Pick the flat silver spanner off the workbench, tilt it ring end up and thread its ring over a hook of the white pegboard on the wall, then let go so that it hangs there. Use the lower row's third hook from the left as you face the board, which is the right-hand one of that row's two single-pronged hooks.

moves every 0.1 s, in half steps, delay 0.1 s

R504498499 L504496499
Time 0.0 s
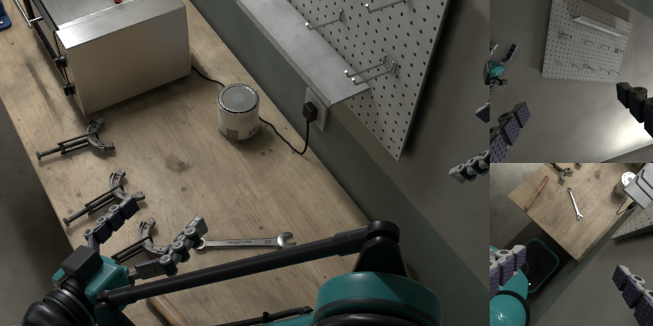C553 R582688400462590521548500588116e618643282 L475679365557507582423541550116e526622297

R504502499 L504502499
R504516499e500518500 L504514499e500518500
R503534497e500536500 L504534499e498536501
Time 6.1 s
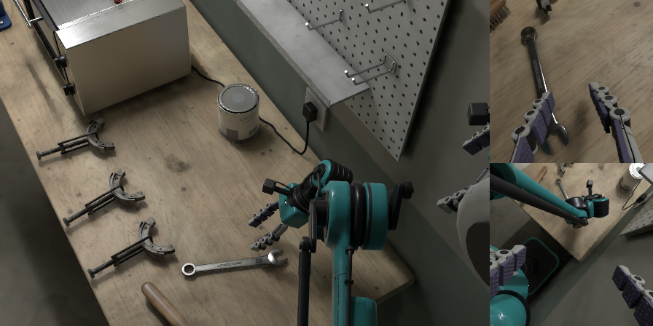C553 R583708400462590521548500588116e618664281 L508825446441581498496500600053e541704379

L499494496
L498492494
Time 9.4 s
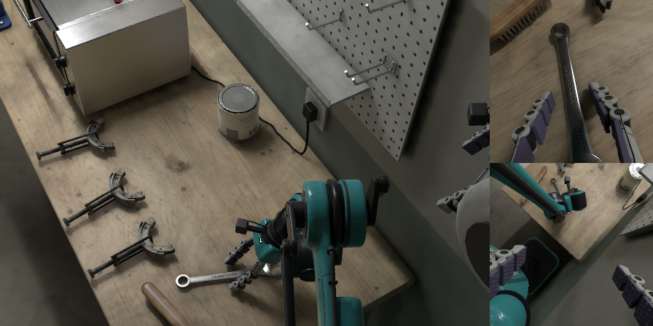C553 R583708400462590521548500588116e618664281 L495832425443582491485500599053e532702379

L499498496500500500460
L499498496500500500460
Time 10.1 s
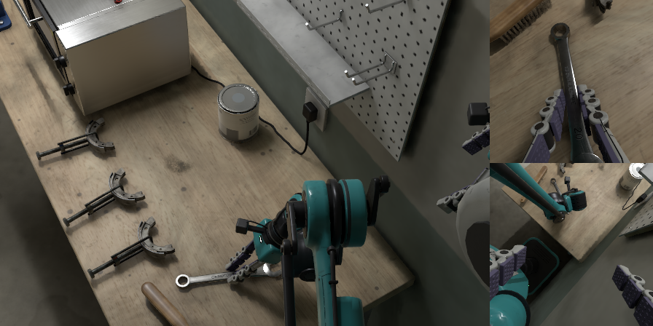C553 R583708400462590521548500588116e618664281 L495832425443582491485500599020e532702379

L490456516
L484420530
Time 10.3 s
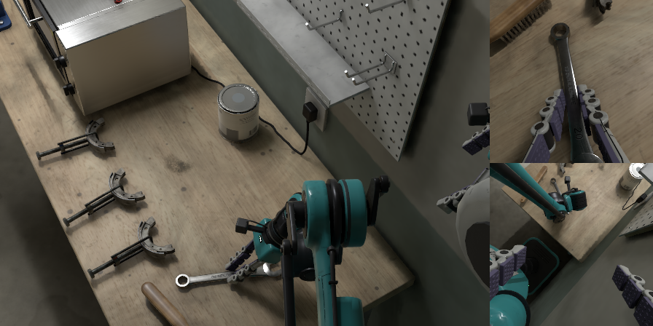C553 R583708400462590521548500588116e618664281 L494831425443582491485500599020e532702379

L481396539501502502500
L481396541508512504500
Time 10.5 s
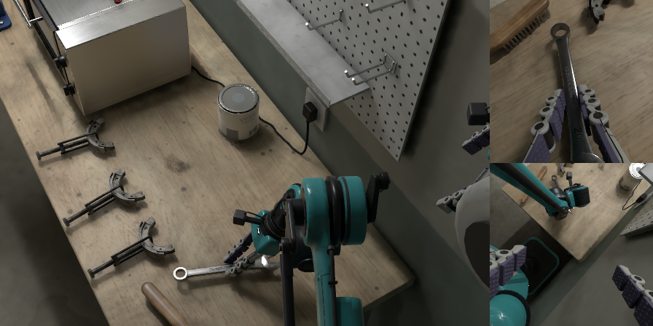C553 R583708400462590521548500588116e618664281 L493825428444582491484500599020e532698377

L484410536515526508500
L489424531522538510500
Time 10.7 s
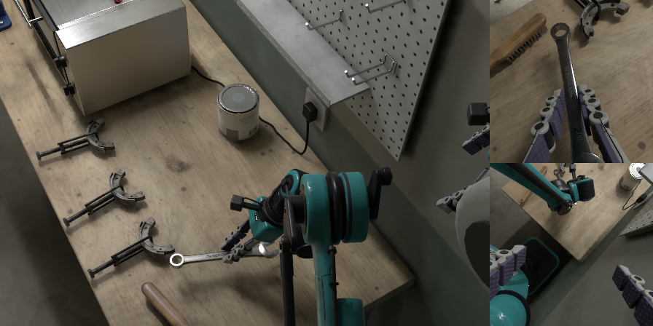C553 R583708400462590521548500588116e618664281 L492817432443582493487499599020e531692375

L491434526526544509500
L495438525525546507500
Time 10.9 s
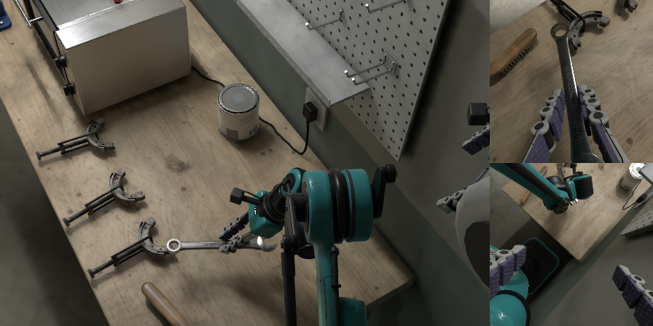C553 R583708400462590521548500588116e618664281 L491812434441580504498493600020e531687372

L494442523526546504500
L494442523524548503500
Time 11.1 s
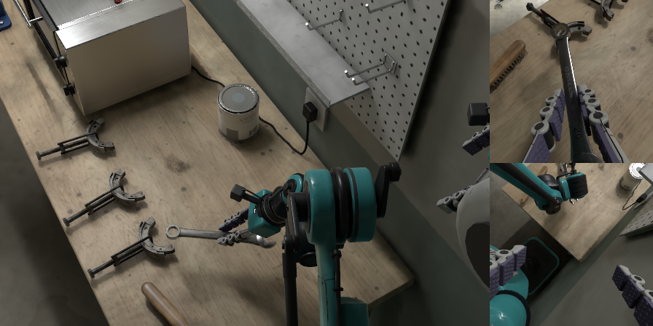C553 R583708400462590521548500588116e618664281 L491808436441579514507488599020e531682369

L494442523523548501500
L496442522523550501500
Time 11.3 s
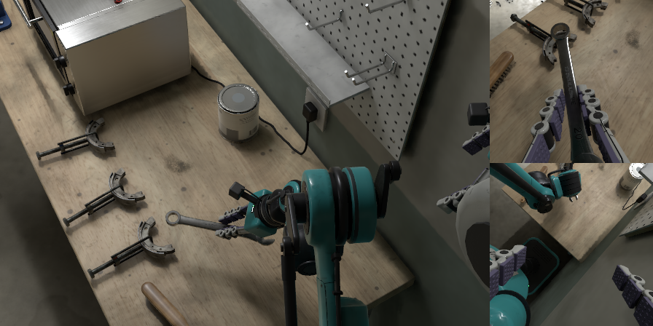C553 R583708400462590521548500588116e618664281 L490803438443577530523480595020e530678366

L496442522523550499500
L498442521523550499500
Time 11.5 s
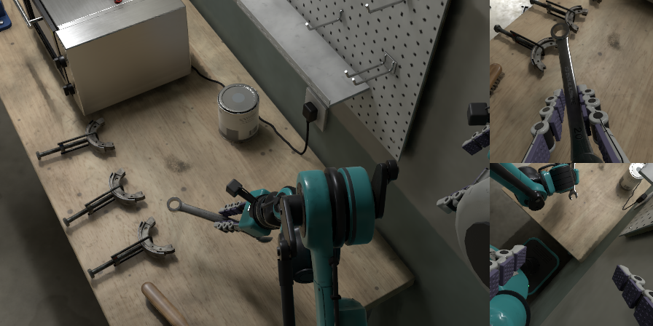C553 R583708400462590521548500588116e618664281 L490800440447576538532476592020e529674363

L498444521520550498500
L501444523518552499500
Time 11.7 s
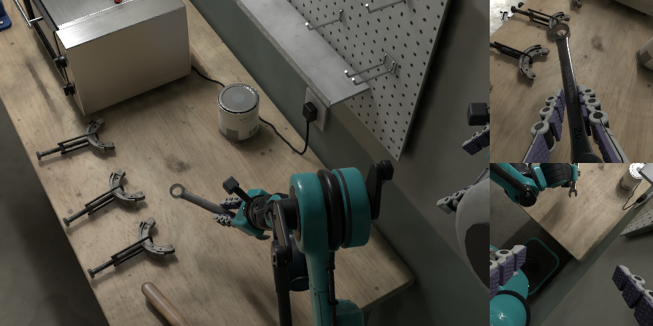C553 R583708400462590521548500588116e618664281 L490795442455573552547470583020e526671360

L501442523518552499500
L498442521518552499500
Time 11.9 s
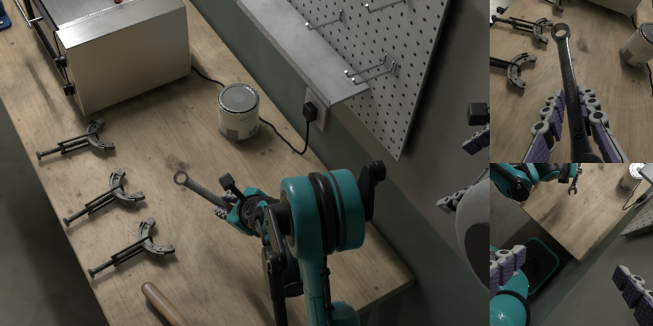C553 R582708400462590521548500588116e618664281 L490791444463570561558466574020e524668357

L498440521516552499500
L498440521516552499500
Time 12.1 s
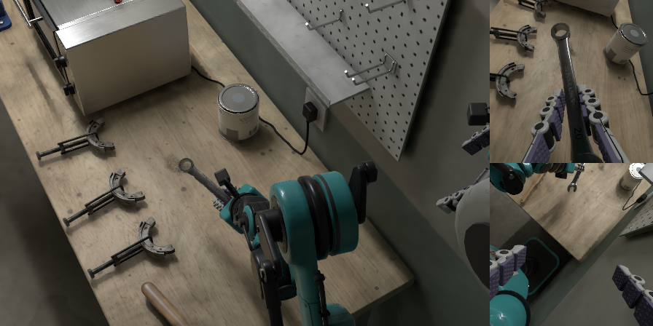C553 R582708400462590521548500588116e618664281 L490787446473568568567463564020e521666354

L500440521517552501500
L500440521517552501500
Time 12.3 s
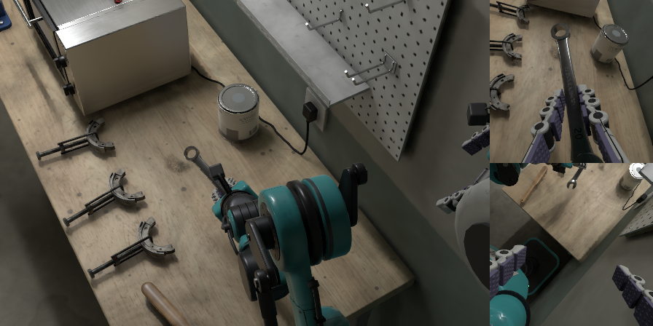C553 R582708400462590521548500588116e618664281 L489783448483565574575461553020e518664351

L500438521518552503500
L503438522516552504500
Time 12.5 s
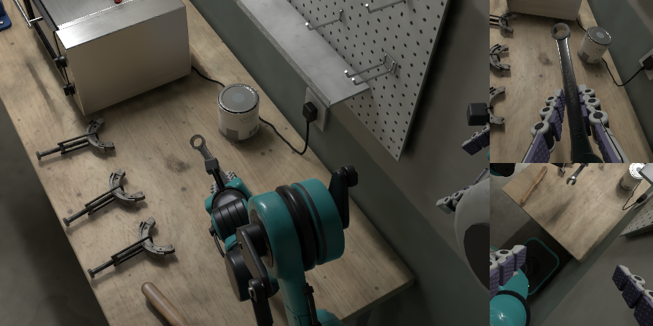C553 R582708400462590521548500588116e618664281 L490780449490563577580459544020e515663349

L503438522516552504500
L505436522518552505500
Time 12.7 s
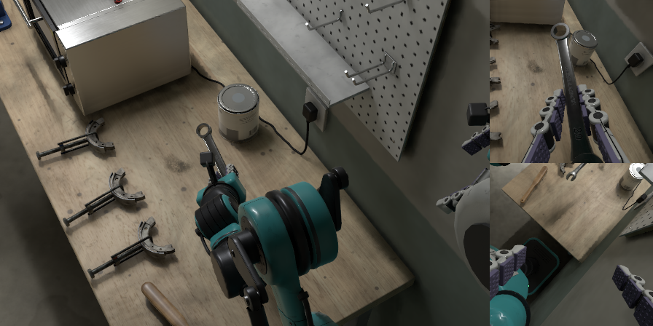C553 R582708400462590521548500588116e618664281 L489775451500560580586459531020e513662347

L505436522518552505500
L504436520521552506500
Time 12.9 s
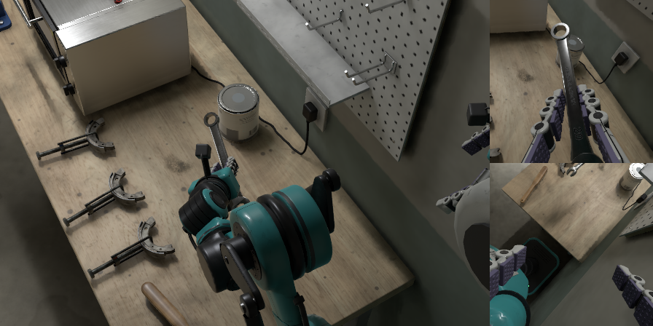C553 R582708400462590521548500588116e618664281 L490770453513556582590459514020e510661345

L506436519521552506500
L506434519521550508500
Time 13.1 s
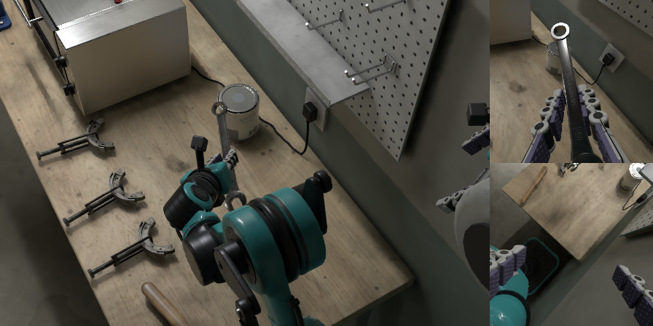C553 R582708400462590521548500588116e618664281 L490765455524553581592460499020e508661344

L506434519523550507500
L506432521523548507500
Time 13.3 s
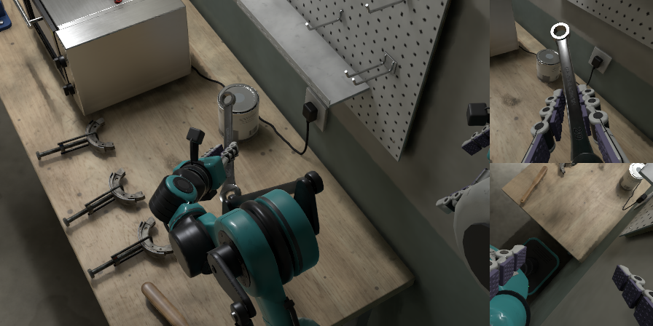C553 R582708400462590521548500588116e618664281 L490761456534549580592463484020e506662343

L506432521525548507500
L508430520526548509500
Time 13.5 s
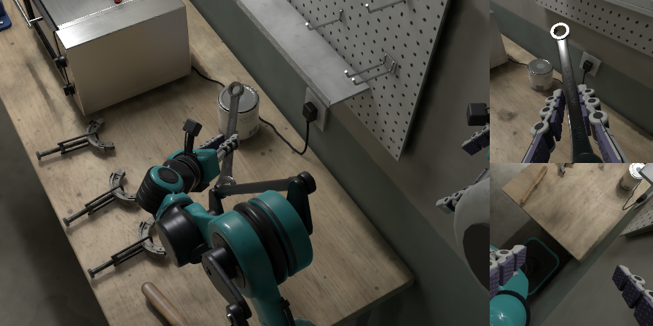C553 R582708400462590521548500588116e618664281 L491756458543545578589466470020e505662343

L508428520528546508500
L510426520530546508500
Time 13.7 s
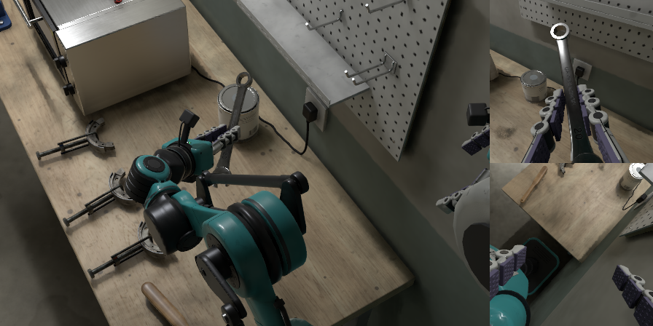C553 R582708400462590521548500588116e618664281 L491751460552542575585471457020e503664344

L511424522530544508500
L513422523531544507500
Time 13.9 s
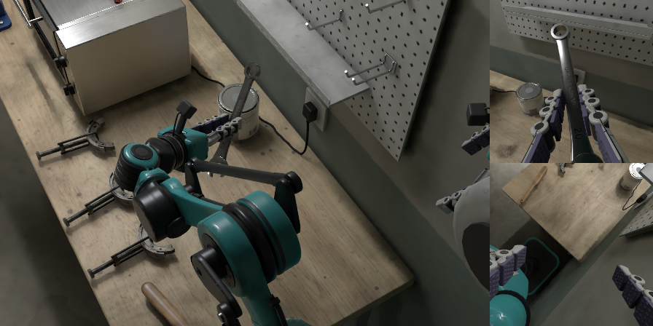C553 R582708400462590521548500588116e618664281 L492747461558539572581475448020e502665345

L515418522533544505500
L520414525535542504500
